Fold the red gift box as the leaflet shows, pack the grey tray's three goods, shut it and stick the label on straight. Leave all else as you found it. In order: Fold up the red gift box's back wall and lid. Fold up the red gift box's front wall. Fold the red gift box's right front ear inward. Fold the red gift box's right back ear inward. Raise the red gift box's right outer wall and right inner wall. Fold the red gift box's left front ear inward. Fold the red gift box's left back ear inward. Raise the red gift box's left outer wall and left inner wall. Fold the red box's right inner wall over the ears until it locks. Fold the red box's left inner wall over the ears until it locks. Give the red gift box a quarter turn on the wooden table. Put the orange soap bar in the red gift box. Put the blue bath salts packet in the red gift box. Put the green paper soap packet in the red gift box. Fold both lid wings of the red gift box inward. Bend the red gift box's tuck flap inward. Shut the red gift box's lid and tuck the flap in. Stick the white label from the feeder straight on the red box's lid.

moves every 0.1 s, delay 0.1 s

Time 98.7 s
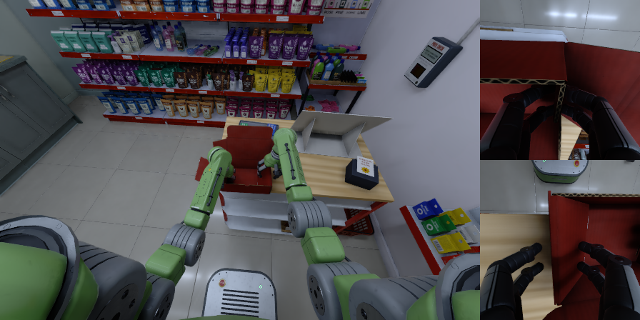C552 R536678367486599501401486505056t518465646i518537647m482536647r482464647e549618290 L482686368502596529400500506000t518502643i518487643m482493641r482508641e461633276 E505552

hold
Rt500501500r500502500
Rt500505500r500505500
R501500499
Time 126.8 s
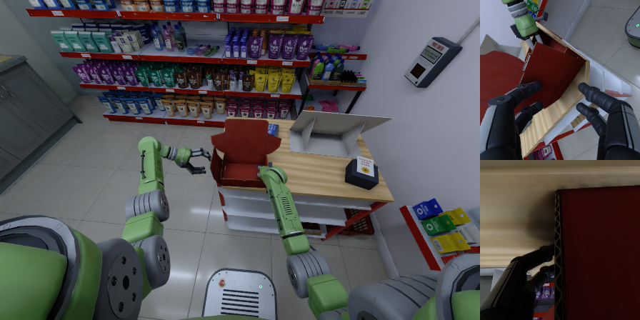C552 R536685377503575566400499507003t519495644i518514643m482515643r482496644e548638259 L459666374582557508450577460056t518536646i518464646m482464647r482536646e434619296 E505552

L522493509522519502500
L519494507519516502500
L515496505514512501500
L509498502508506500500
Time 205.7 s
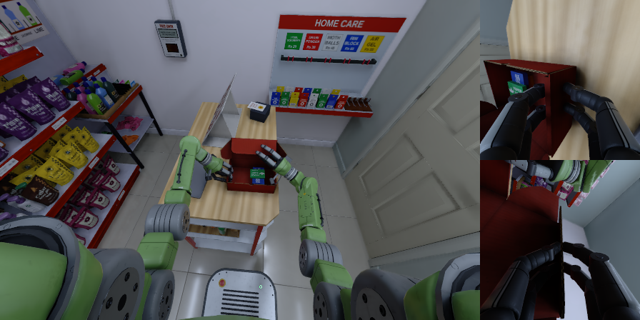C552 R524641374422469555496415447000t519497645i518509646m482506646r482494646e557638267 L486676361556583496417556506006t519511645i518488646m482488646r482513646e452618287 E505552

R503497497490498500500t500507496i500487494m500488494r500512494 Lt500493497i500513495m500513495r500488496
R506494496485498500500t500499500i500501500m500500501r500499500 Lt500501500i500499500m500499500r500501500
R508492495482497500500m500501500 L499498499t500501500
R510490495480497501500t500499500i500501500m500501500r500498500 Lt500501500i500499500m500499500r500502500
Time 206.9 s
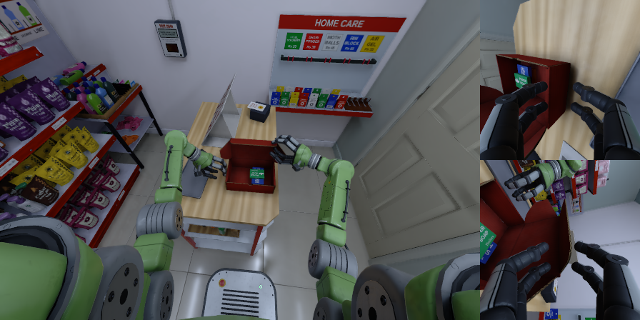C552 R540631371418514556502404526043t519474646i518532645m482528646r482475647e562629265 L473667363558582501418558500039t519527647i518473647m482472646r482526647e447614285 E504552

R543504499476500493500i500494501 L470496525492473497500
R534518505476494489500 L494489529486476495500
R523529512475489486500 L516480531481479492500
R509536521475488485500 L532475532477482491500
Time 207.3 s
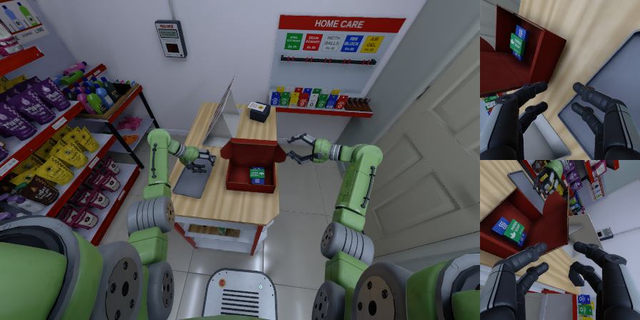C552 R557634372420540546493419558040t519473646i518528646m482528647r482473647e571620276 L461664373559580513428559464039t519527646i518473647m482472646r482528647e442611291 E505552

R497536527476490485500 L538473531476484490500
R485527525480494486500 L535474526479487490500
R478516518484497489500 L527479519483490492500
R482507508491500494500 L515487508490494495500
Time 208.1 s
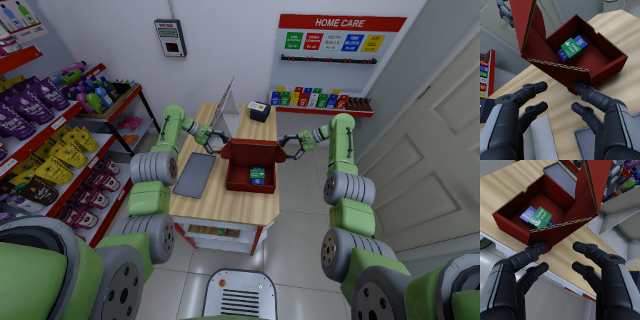C552 R553651382430570510466454582039t519473646i518528646m482528647r482473647e573602302 L479651388571570499454545424039t519527646i518473647m482472646r482528647e444593312 E505552

Lt500501501
R499500500 L500500500
R499500500 L500500500
L500500499
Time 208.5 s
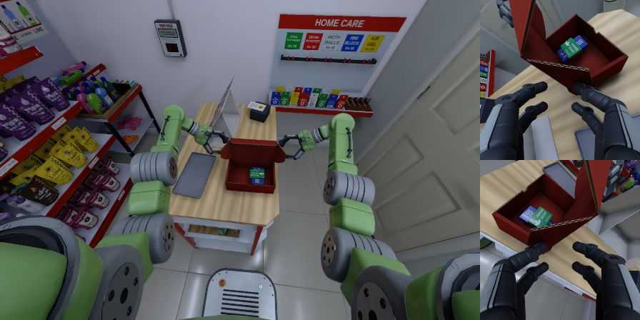C552 R553651382430570511467454582039t519473646i518528646m482528647r482473647e572602302 L479651388571570499454545424040t519528647i518473647m482472646r482528647e444593312 E504552

Lt500499500
hold
hold
R492499498501500500500 L508499498501501500500e504505500
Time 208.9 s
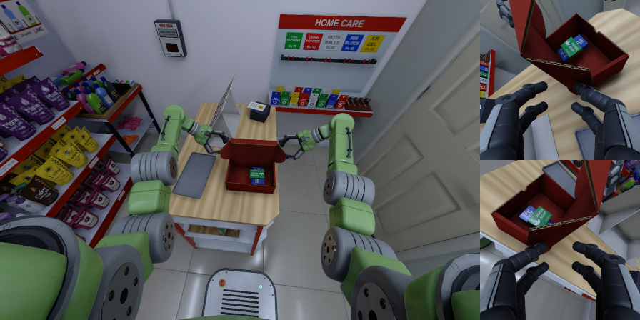C552 R553651383430570511467454582039t519473646i518528646m482528647r482473647e573602302 L479651388571570499454546424039t519528647i518473647m482472646r482528647e444593313 E505552

R483499498e496503499 L516499497502501500500t500500499e508513497
R478499497502500500500e489506496 L521499495502501499500e510516495
R479498496504499501500t499500501e490510494 L519498494503501498500
R486500491509497504500e495507497 L512500490508503495500e503526487
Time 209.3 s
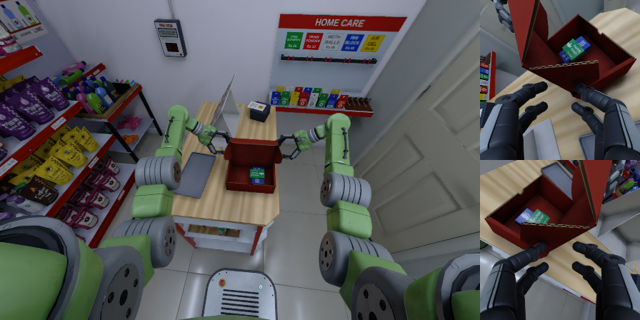C552 R548651382430570512467453582040t519472646i518528646m482528647r482473647e570603300 L484651388571570500453547425040t518528646i518473647m482472646r482528647e446597311 E505552

R493502487515495506500e499523480 L504502486514506492500e500520490
R497504484518494507500e500520485 L500504483516507490500e495529478
R497506483518492507500 L500505483517508489500
R497506485518491506500t501500500 L500507484517508490500
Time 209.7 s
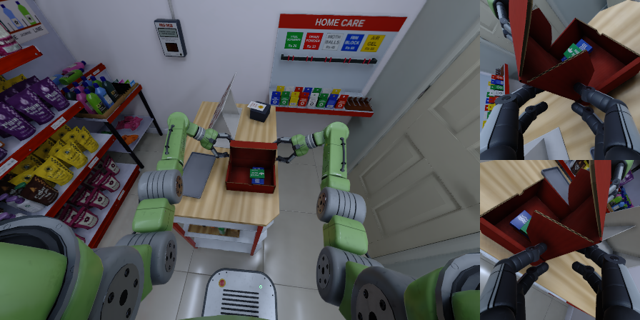C552 R544651379424563518465437569040t518472647i518528646m482528647r482473647e568610293 L487651384578563505453563438040t518528646i518472647m482472646r482528647e447606303 E505552

R498508486518491505500 L500508486517509491500t500499501
R498509487518491505500i500498500 L500509487517510492500
R498510487518490504500 L500510487517510493500i500501500
R497510488518490502500i500497500 L500510487517509495500i500502500
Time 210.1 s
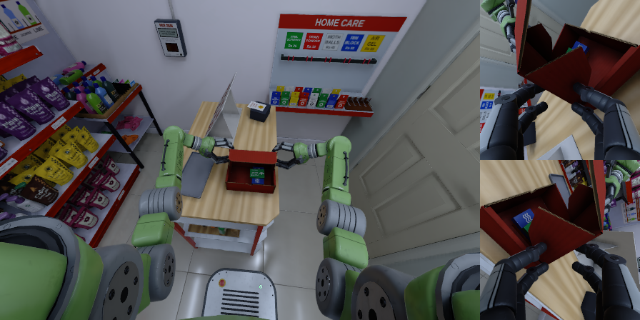C552 R543654374417551523463419546041t518472647i518529647m482528647r482473647e569617286 L488654379586551508456581462040t518527647i518471647m482472646r482528647e445615297 E505552

R497510488518491501500 L500510488518508496500t500501500
R498509490516494501500t500500499i500496500 L500509490516507496500
R499506493513496501500 L500506493512505497500
R499503495507498500500t500501499 L500503496i500503499
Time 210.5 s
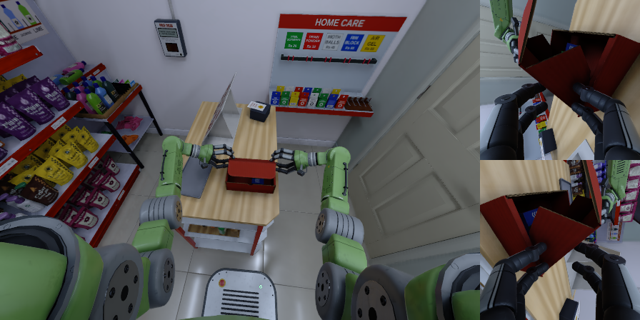C552 R542658370413543524461410519041t519472647i518529647m482528647r482473647e568622283 L488658374590543509458590488040t518527647i518471647m482472646r482528647e444621293 E505552

Ri500496499
Rt500502500
Ri500496499e501506503 L500499498501500500500
Ri500496499
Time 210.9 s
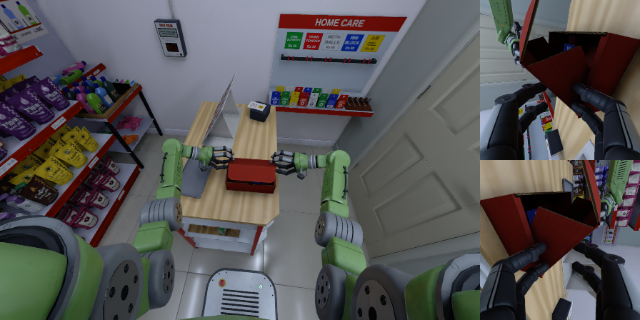C552 R542659369413542525461409513041t518471646i518528647m482528647r482473647e568624281 L488659374590542509459591493040t518528647i518472647m482472646r482528647e444622292 E505552

hold
Rt500499500i500499499m500503500r500496500 L501500499t500503500i500499500m500497500r500503500
Rt500497500i500501499m500505500r500495500 L501503499t500507500i500495500m500494500r500507500
Rt500496500i500502499m500504500e501503503 L500505498t500508500i500494500r500506500
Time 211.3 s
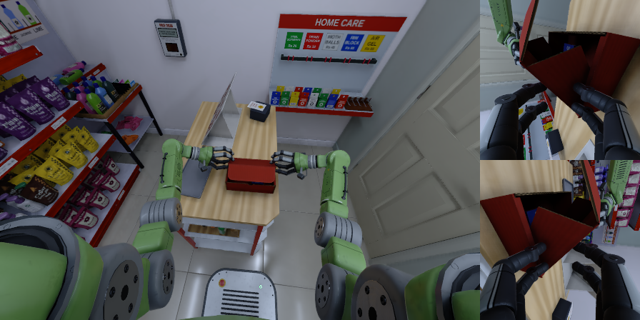C552 R542659369413542525461409513041t518471646i518528647m482528647r482472647e568624281 L488659374590542510459591494040t518528647i518472646m482471646r482528647e444622292 E505552

Ri500502499 L500507498501500499500t500507500i500494500
R501498499t500498500i500502500 L500507498i500496500
R506492497i500502501 L500506498t500507501
R512485494499500500500i500502501 Lt500509501r500503500
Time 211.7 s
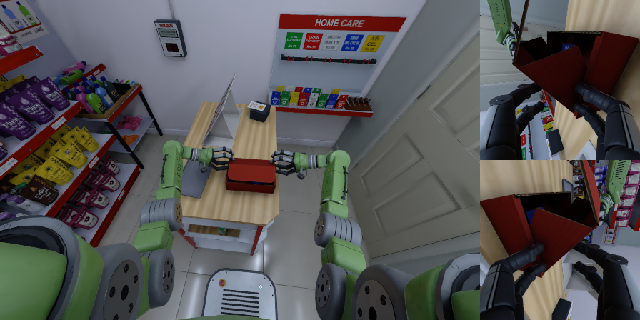C552 R542658369413542525461409513047t518468646i518530646m482532647r482468647e568625282 L487660374591541510460591495049t518530645i518465646m482466646r482532646e444622292 E505552

R513477491495502500500 L501505498t500511502
R510471489489504501500 Lt500512502i500501500r500505501
R502470488482507501500t500501500 Lt500513502
R495472488476509501500e496490496 Lt500514502i500502500r500506501
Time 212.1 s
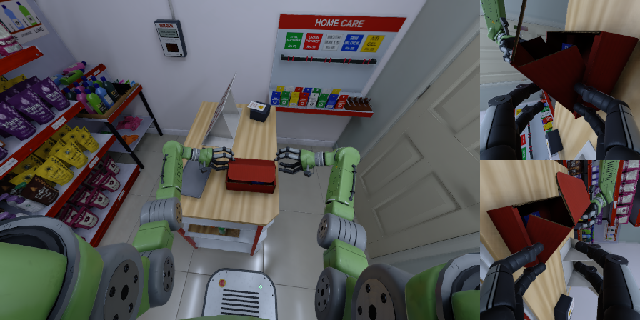C552 R547650366413543525461410521049t518467646i518532647m482532647r482468647e569622280 L487661374591541510460591495050t519529645i518464646m482466646r482531646e444622293 E505552

R491473488474510501500e495490497 Lt500515502
R491473489474510501500 Lt500516502i500502500r500506501
R491474489474510501500 Lt500517502i500502500r500507501
R489478488476510501500 Li500502500
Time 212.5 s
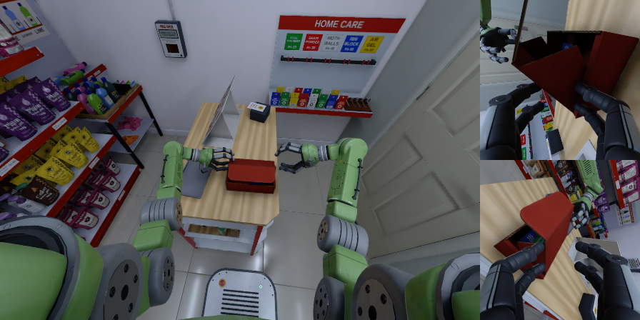C552 R544640361416551521468424556048t518468646i518532647m482532647r482468647e567619278 L487662374591541510460591495050t519530646i518465647m482466646r482532646e444623293 E505552

R482484487481507501500 Lt500518502i500503500
R474493486487505501500
R465502486493502501500 Lt499519501r500507500
R460509485 Lt499520501
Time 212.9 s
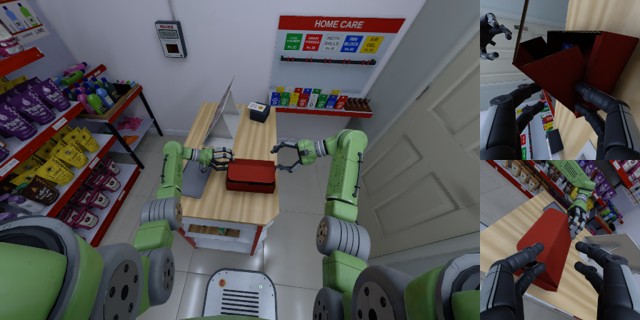C552 R537633356418555515476442578048t518468646i518532647m482532647r482468647e564615275 L487662374591541510460591495049t519531646i518466647m482466646r482533647e444622293 E505552

R457511485
R458511485 Lt499520501r500506501
R464508488 Lt499521501
R473506491
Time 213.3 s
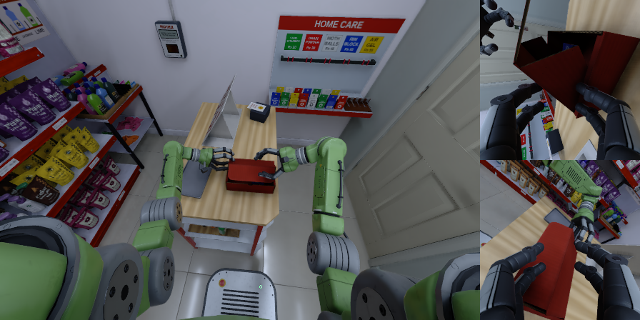C552 R520637349418555515476444579048t518468646i518532647m482532647r482468647e557620267 L487661375591541510460591495050t519532646i518466647m482466646r482534646e444622294 E505552

R485503495 Lt499521501
hold
Lt499522501i500501500
hold
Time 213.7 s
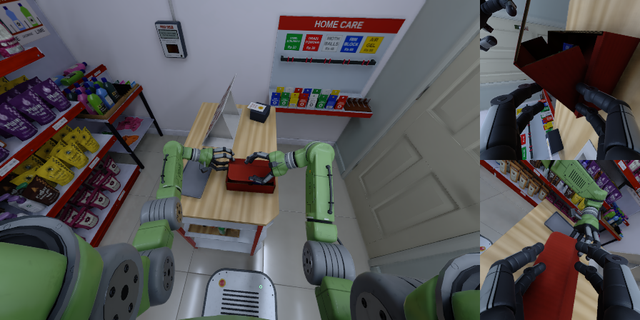C552 R512639347418555515476444579048t518468646i518532647m482532647r482468647e555622264 L488661375591541510460591495050t519532646i518466647m482466646r482534646e444622294 E505552

hold
L501507498501500500500
R500502502 Lr500505501
R500506504
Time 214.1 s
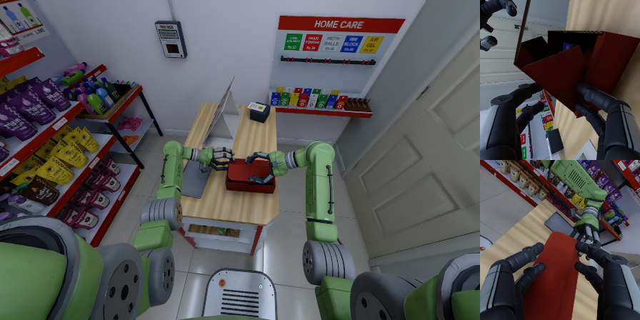C552 R513639347418555514476444579048t518468646i518532647m482532647r482468647e554622264 L487661375591540511460591495050t519532646i518467647m482466646r482535647e444622294 E505552

R501511506 L501508498
R501514508501501500500 Li500500499r500504501
R501515508504500501500
R501514506509498502500 Lr500504501
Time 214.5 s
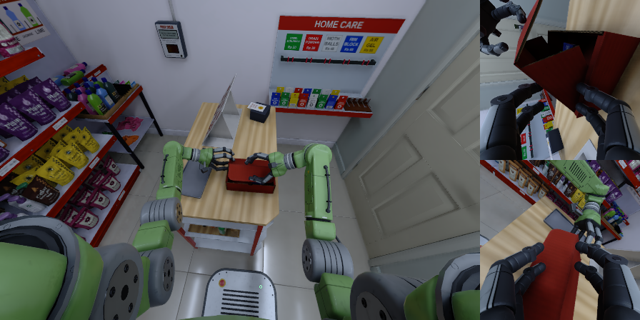C552 R513644350418554515477443579048t518468646i518532647m482532647r482467647e555623265 L487661375591540511460591495050t519532646i518466646m482466646r482535647e444623294 E505552

R502512505513497503500
R502511506513496503500 Li500500501
R501510507508498502500 Lr500503501
R501508509501500500500 Lt499521500
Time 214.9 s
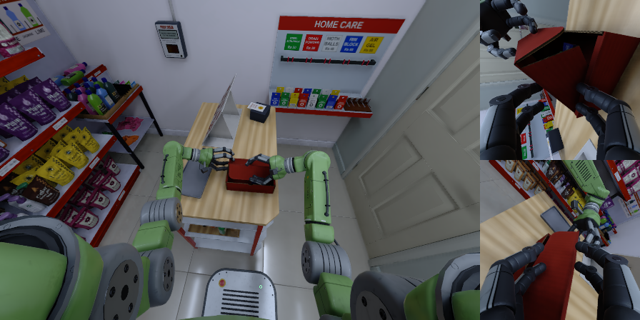C552 R513648352415548520476430567048t518468646i518532647m482532647r482469646e555627265 L487661375591540511460591495051t518532646i518466646m482466646r482535647e444623294 E505552

R500506508
Rr500499501
R500502502499500500500 Lr500503500
hold
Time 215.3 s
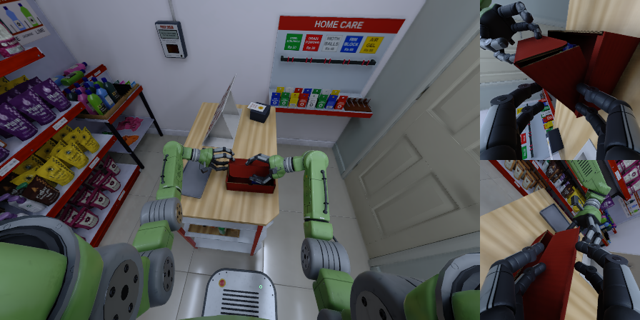C552 R514650354415549520476431568048t518468646i518532647m482532647r482468647e555627267 L487661375591540511460591495051t518533646i518466647m482466646r482535647e444623294 E505552

hold
R500504501498501499500
R499507501494502499500r500499500
R499511501491502498500 Lr500502500
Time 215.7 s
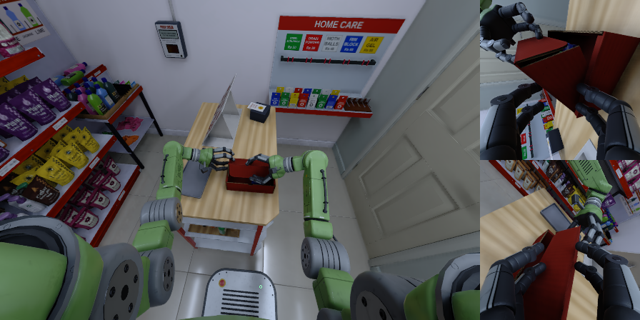C552 R514651355415550519476433570048t518468646i518532647m482532647r482468647e555627267 L487661375591540511460591495051t518533646i518466647m482466646r482535647e444623294 E505552

R499514500491502498500 Lt500521501
R499516497497501499500
R500516494504499501500
R502514490508497502500
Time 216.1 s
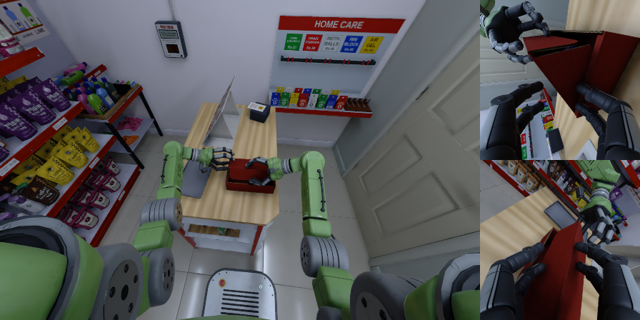C552 R513656354417553517476439576048t518468646i518532647m482533647r482467647e555627268 L488661375591541511460591495050t518532646i518466647m482466646r482535647e444623294 E505552

R503512486508495502500 Lt499521502
R505512484505493501500m500496499
R506514483502492500500r500501500 L501507498
R505519486500491500500m500491499 L500504498r500501500
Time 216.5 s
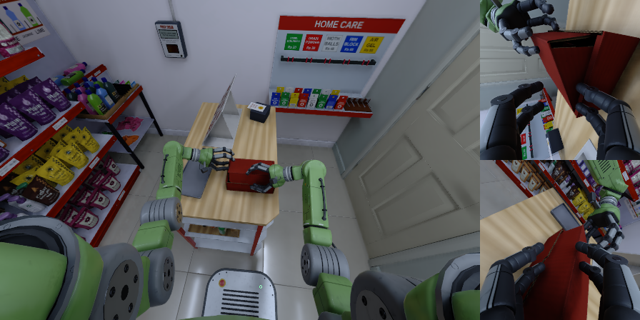C552 R515661348414549515473432568048t518468646i518532647m482539647r482467647e555630263 L487661375591541511460591495050t518532646i518466647m482466646r482535647e444623294 E505552

R503524490499491500500m500489499 L499499498
R502523494m500488499 L495493498r500499500
R501519496m500488498 L490487499t500518500
R500513496m500489498 L485483499t500512499
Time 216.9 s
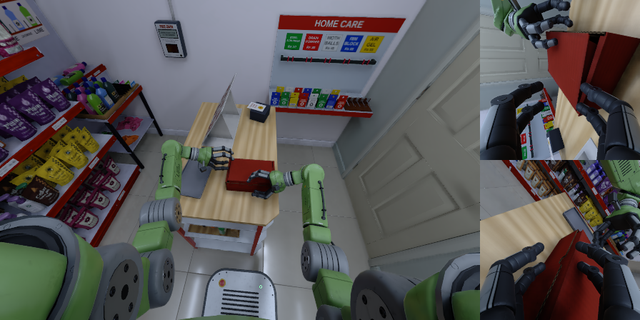C552 R516670344413549507467432565048t518468646i518532647m482535647r482467647e556630264 L486659374591541511460591494060t518542648i518466647m482466646r482535647e444622292 E504552

R500507497m500490498 L483480500t500498500r500499500
R500503498 L485482499t501486500
L489486499t501485500
L494492500t500489499
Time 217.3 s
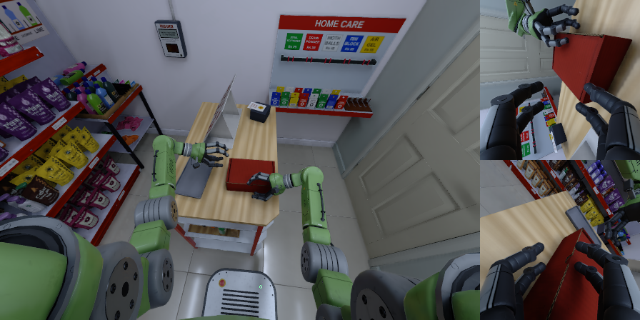C552 R516672344413549507466432565048t518468646i518532647m482531646r482467647e556631264 L480652374591541511460591495060t518542648i518466647m482466646r482535647e442620292 E505552

Rm500493499 Lt500495499
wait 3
Rm500493500
L501499498
Rm500494500
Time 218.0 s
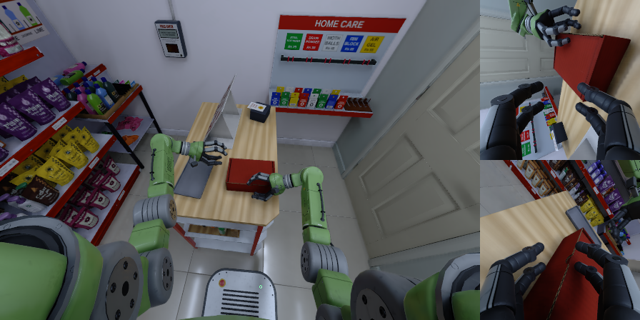C552 R516672344413549507466432565048t518468646i518532647m482531646r482467647e556632264 L479651374591540511460591495052t519534646i518466647m482466646r482535647e441619293 E505552

hold
Rm500494499
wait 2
R499486498t500505501i500494500m500498500r500506500 L507498498501506505500t500495500i500506500m500505500r500494500
R500470496t500511500i500489500m500499500r500512500 L514496496503512512500t500489500i500512500m500511500r500489500
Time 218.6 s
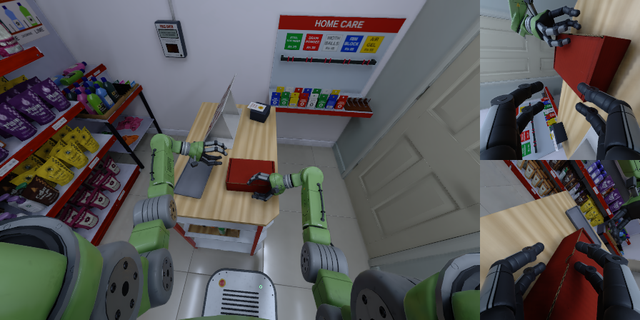C552 R516672343413549507466432565048t518468646i518532647m482531647r482468647e556632264 L479651374591541510459591495052t519534646i518466647m482466646r482534647e441619293 E505552

R504458497498502497500t500507499i500490498m500491498r500510498 L521493495504519518500t500488500i500512500m500512500r500488500
R510458496495505495500t500508498i500488497m500485497r500512497 L526493493505523522500t500488500i500513500m500512500r500488500
R520472497489511489500t500502500i500498500m500496500r500503500 L530492492506526525500t500488500i500513500m500512500r500488500
R529491498484517484500t500500501i500502501m500501501r500499501 L530493492506526525500t500497500i500503499m500502500r500497499
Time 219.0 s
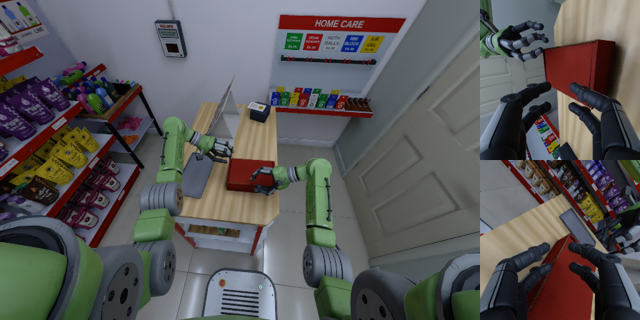C552 R519657342417555509466437570025t518479645i518519645m482520645r482481645e556627261 L488649371576564489438577516023t519520647i518480647m482480646r482521647e446612300 E505552

R535502499482521481500t500509498i500488497m500489497r500512497 L530492492506526525500t500492497i500512495m500511496r500488496
R538504499481522480500t500500501i500501501m500499501r500499501 L530493492506526525500t500498500i500503500m500502500r500497500
R539503497482523479500t500505498i500493498m500493498r500507498 L530493492506525525500t500497501m500503501r500497501
R540502495484524479500t500496501i500507502m500506502r500493502 L530493492506525524500t500499502i500499502m500501502r500499502
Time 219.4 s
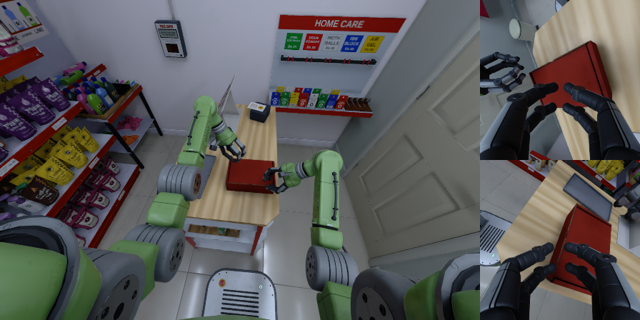C552 R534658342439578513478467592018t518482646i518516645m482516645r482484645e556623259 L499647368541587473427549547008t519513646i518489645m482487645r482513645e460601308 E505552

R542500493485526479500i500505501 L530493491506526525500t500492497i500512496m500512496r500488496
R544498492486526479500e500494501 L530494490506526525500t500499500i500501500m500502500r500499500e548476503
R544497492488526478500t500498501 L530494489506525524500i500498501e548480499
R543496492489526478500 L529495489506525524500e548487497
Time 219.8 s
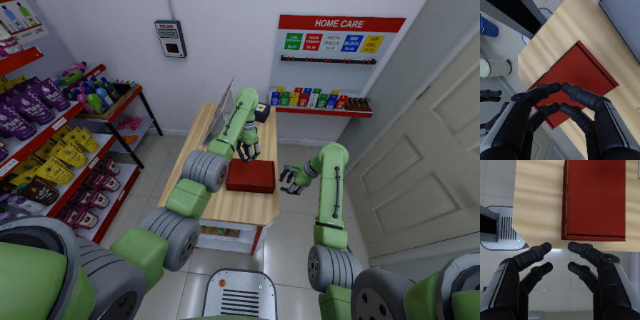C552 R553658340469594512507490599025t518480646i518521646m482521646r482479646e556618259 L510645365498596473438520576001t519509646i518493645m482492645r482508645e478591311 E505552

R541495491491527478500 L524496491505521520500e540491495
R540494490493527477500 L518497493504516515500e530492494
R539494488495527476500 L509497496503509508500m500499500
R538493488496527476500 L501499497
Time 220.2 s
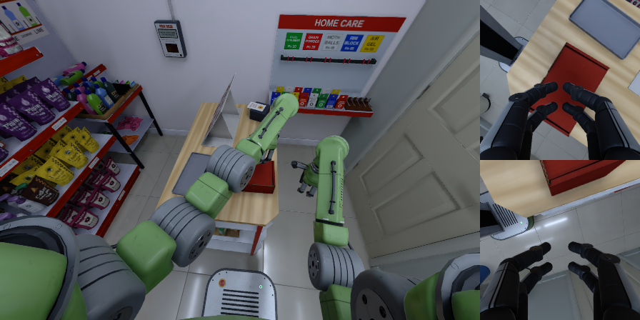C552 R571656336504600505542493590026t518479647i518521646m482521646r482479647e554616260 L519643363466593484458501591007t519511647i518489647m482489646r482512646e494586309 E505552

R537492487499527475500
R537491487501526475500
R537491486503525475500
R537491486504524474500
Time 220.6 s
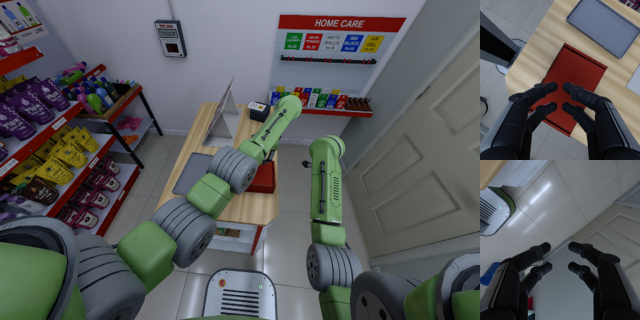C552 R589653331538593496568475568026t518479647i518521646m482521646r482479647e554616260 L519643362466593485459500591007t519511647i518489647m482488646r482512646e496586308 E505552

R536491485506523473500
R535490484508522472500
R534490484509522471500
R532490484510521471500
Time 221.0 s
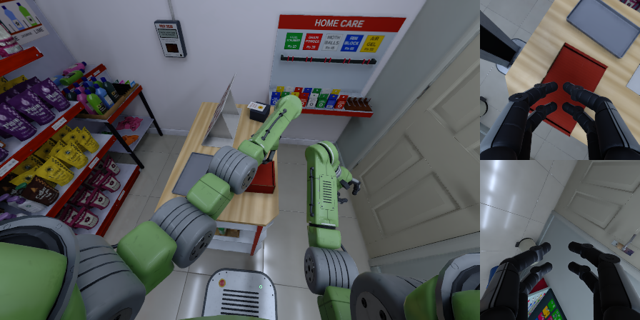C552 R605648325567573487571442540026t518479647i518521646m482521646r482479647e553620259 L519643362466593485459500591007t519511647i518489647m482488646r482512646e496586308 E504552

R529491483511519471500 L498499499
R525492482512517471500
R520493481512516470500
R515493480513515470500
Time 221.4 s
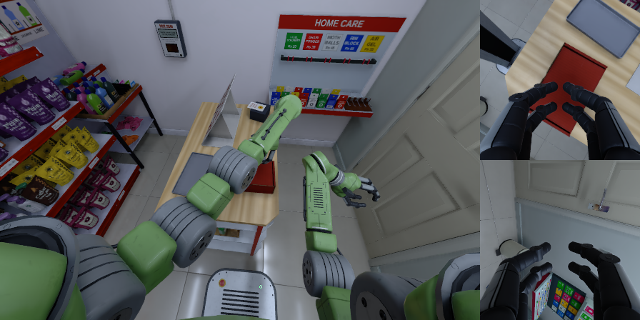C552 R618643317586545475548413510026t518479647i518521646m482521646r482479647e553624257 L519643363466593485459500591007t519511647i518489647m482488646r482512646e496586308 E505552

R512493480514514469500
R510493480514513470500
R507495483511510475500
R505496487508508481500
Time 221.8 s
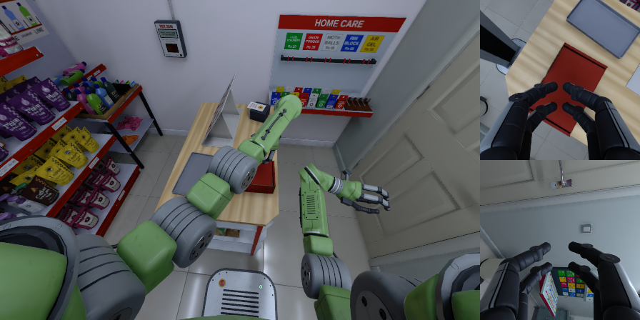C552 R624640309592513462508401486026t518479647i518521646m482521646r482479647e554629256 L519643363466593485459500591007t519511647i518489647m482488646r482512646e496586309 E505552

R502497492505504489500
hold
R498499498500500499500
hold
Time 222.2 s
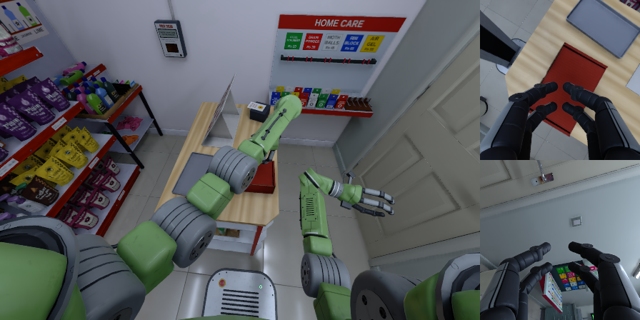C552 R625639306591503458494402480026t518479647i518521646m482521646r482479647e554631257 L519643363466593485459500591007t519511647i518489647m482488646r482512646e496586308 E505552

R499499499
hold
L498499498
L497499498
hold
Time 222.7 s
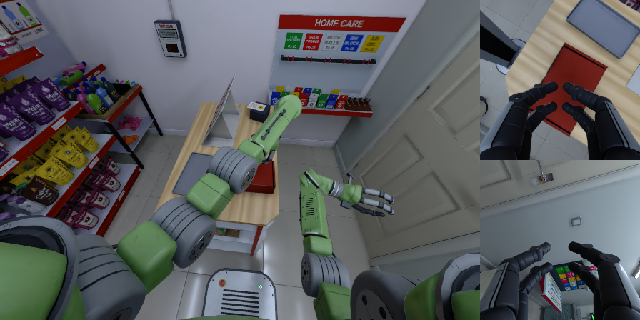C552 R625639307591502458494402480026t518479647i518521646m482521646r482479647e554631257 L519643362466593485459500591007t519511647i518489647m482488646r482512646e496586308 E505552

hold
hold
B500499502
B498493507
B496485516
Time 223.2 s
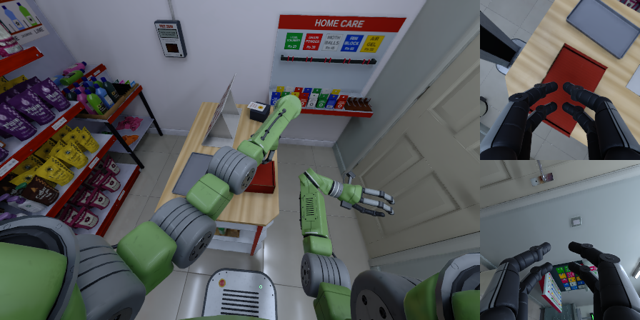C552 R625639307591503458494402480026t518479647i518521646m482521646r482479647e554631257 L519643363466593485459500591007t519511647i518489647m482488646r482512646e496586308 E505552

B494476526
B493469536
B492461544
B491455550
